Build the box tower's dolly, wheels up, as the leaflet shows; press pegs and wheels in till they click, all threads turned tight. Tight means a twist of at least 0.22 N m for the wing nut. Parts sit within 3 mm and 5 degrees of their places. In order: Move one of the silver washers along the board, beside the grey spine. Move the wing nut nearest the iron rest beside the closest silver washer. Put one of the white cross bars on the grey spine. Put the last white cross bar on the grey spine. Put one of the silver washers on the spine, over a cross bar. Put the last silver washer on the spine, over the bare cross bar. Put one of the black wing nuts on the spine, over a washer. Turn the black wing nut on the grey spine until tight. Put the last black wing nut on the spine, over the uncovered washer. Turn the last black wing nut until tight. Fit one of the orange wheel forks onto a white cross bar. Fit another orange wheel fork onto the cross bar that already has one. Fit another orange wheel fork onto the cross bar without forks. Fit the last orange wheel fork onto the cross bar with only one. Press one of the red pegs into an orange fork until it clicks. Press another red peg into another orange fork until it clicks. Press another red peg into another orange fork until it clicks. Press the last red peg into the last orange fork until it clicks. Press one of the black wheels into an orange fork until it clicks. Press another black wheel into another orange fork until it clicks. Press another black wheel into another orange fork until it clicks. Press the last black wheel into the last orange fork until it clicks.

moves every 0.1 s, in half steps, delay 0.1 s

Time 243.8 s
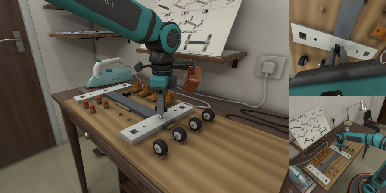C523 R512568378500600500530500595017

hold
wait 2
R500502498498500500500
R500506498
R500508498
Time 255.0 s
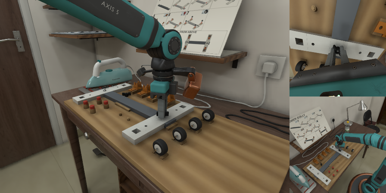C523 R514572380500600500546500589016

R500498498500590500500
R500498498500572500500
R500498498500556500500
R500498498500538500500
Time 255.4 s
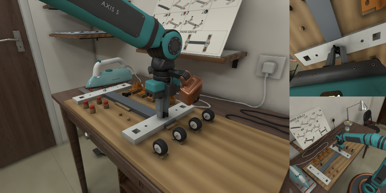C523 R514572380500600500585500552016

hold
hold
hold
hold
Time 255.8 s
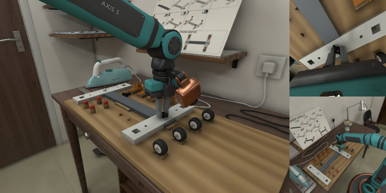C523 R514572380500600500590500543016

hold
R500498498500504500514
hold
hold
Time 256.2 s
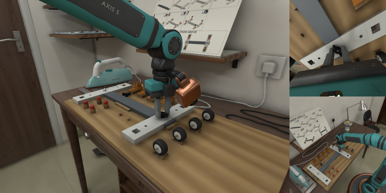C523 R514572379500600500591500542030

hold
R498490500
R498476500
R492462510500496498500
R482452523500488498503
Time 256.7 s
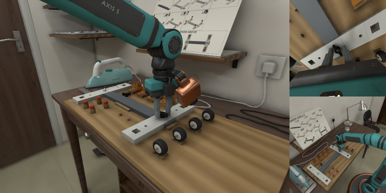C523 R514571380500600500591500541030

R469458546500478500500
R457470568500468500500
R446486587500460500500
R436494598500456500500
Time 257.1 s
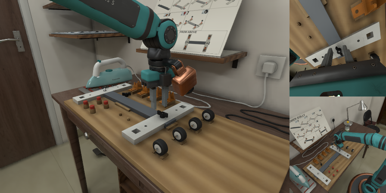C523 R510565385500600500587500549033

R431498605500452500500
R430498610502450502500
R428500612502450502500
R428500612502450502500
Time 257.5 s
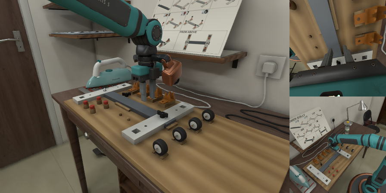C523 R500565401501600499572500569033

R426502612500448500500
R426500612502448500500
R428500612502448500500
R430500612502450502500
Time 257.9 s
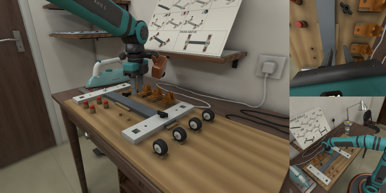C523 R489565419501600499551500586033

R435500603500454502500
R444504587500462502500
R458510562502472500500
R476520537502482500500
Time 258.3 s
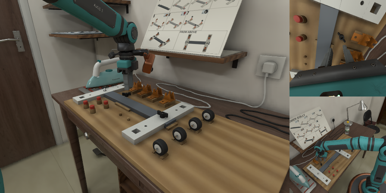C523 R479565435501600499528501596033

R487522517
R495520505
R498512500
hold
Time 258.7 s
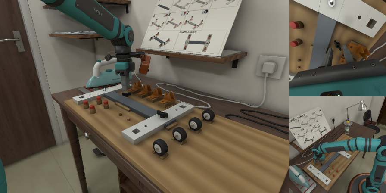C523 R476569440501600500520500598033

hold
hold
hold
R498512498
R498524498
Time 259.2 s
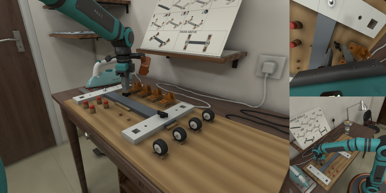C523 R476570440501600500520500598033

R498536498
R500536498
R500528498
R500518498
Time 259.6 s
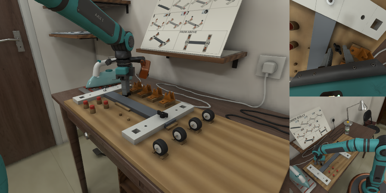C523 R476575440501600500520500598033

hold
R500502498500500500467
hold
R500498498
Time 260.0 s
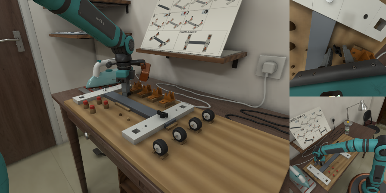C523 R476577440501600500520500598027

hold
R498496498
R496484499
R492468499500496500500
R478458504500484500500
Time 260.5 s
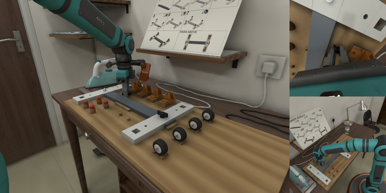C523 R476576440501600500520500598016

R459456511500470500500
R432460520500452500500
R411462526500438502500
R398464530500428502500
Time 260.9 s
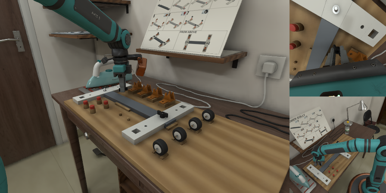C523 R470570442501600500503500600016

R394464531500424502500
R403468527500432502500
R419476522500442502500
R444496516502460502500
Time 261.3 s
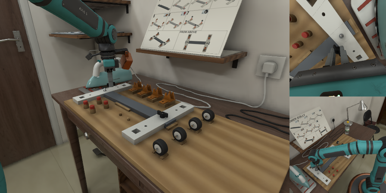C523 R454565447500600500466501594016

R467512508500476500500
R484520503
R494516499500496500500
hold
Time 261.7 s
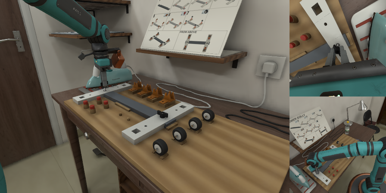C523 R449567449500600500453501588016

R498502498
hold
hold
R500500498
R497502496
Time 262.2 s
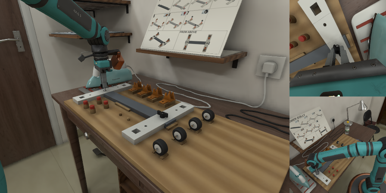C523 R449568449500600500453500588016

R497506496
R497508496
R500510498
R500510498
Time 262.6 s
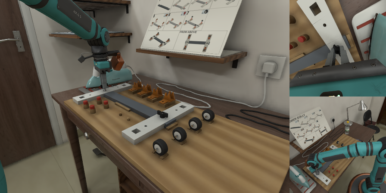C523 R448569449500600500453500588016

R500510498
R498512498
R500506498502500500500
hold
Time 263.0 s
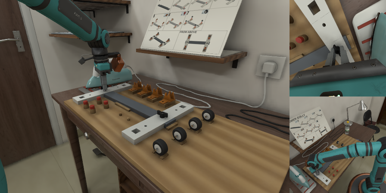C523 R449571449500600500453500588016

hold
hold
R500498498500500500514
R504496497500500500536
R523494494
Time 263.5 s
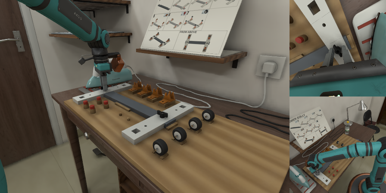C523 R449571449500600500453500588048

R545492490
R556494482
R554496474
R538496463
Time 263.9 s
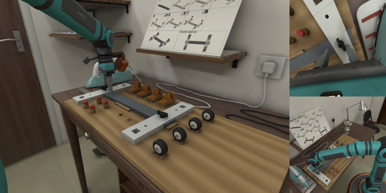C523 R455571448500600500453500588052

R520496452
R495496448
R475496450
R454498459
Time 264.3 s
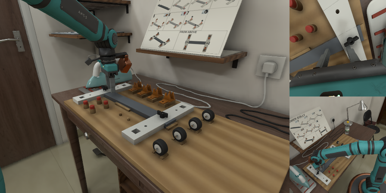C523 R458571441500600500453500588052

R445498475
R442498494
R448498515
R465498534
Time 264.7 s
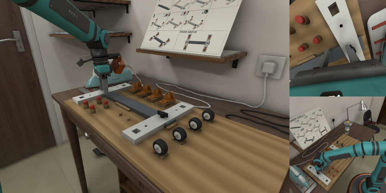C523 R449571438500600500453500588051

R484498545
R507498550
R527498548
R545498535
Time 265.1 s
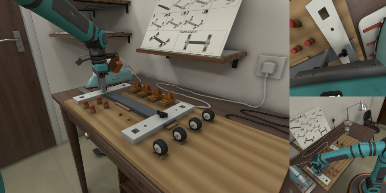C523 R448571444500600500453501588051

R554498521
R557498498
R549498479
R532498460
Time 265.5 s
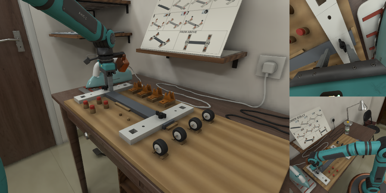C523 R456571447500600500453500588053

R513498447
R488496445
R469496449
R451498462
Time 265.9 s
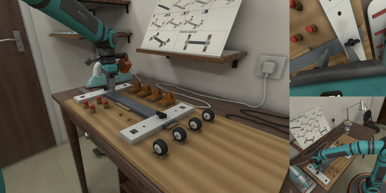C523 R458571441500600500453500588052

R442498480
R441498500
R449498519
R468498538
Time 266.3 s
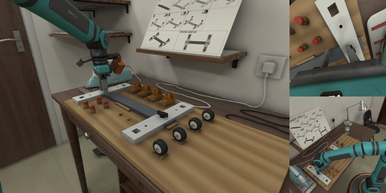C523 R449571438501600500453500588051

R488498547
R513498551
R534498545
R550498532
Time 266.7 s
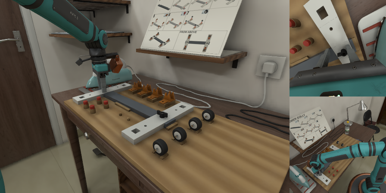C523 R449571446500600500453501588051

R557498514
R556498492
R546498474
R527498457
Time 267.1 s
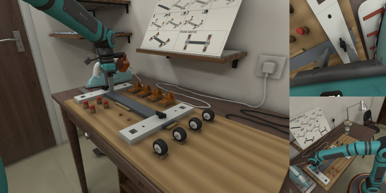C523 R457571447500600500453500588052

R505498446
R482498444
R463496450
R447498466
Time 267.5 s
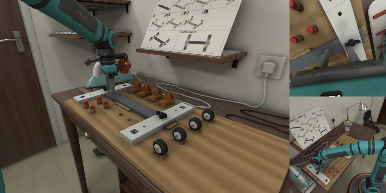C523 R456571439500600500453500588052

R440498484
R444498506
R453498524
R475498541
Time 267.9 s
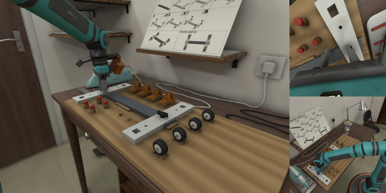C523 R448571439501600500453500588051

R494498550
R519498550
R538498542
R551498528
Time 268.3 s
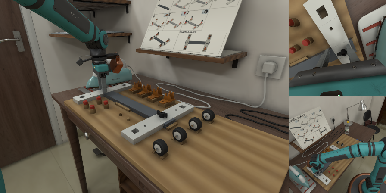C523 R448571445500600500453501588051

R557498510
R553496489
R541498468
R522498453
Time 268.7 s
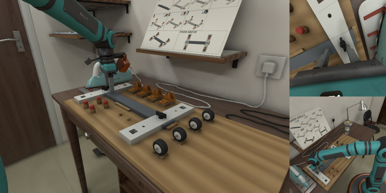C523 R457571446500600500453500588052

R501498445
R479498447
R457496453
R444498471
